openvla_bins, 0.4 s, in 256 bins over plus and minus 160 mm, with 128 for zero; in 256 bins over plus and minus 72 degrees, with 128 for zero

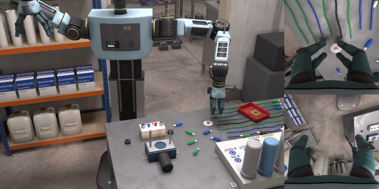R -448 -259 1298, 2 86 50, 100 0 -4, 112, tips 19 -66 131, 19 66 131, -19 66 131, -19 -66 131. L 360 73 1520, 4 87 50, -7 50 -86, 26, tips 18 21 131, 19 -21 131, -19 -21 131, -19 21 131. Base. Camera 908, -2 -86 -50

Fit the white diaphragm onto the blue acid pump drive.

128 128 128 128 128 128 255 128 128 128 128 128 128 128 128 128 128 128 128 102 138 126 128 136 133 59 128 128 128 128 128 128 128 128 128 128 128 128 128 128 128
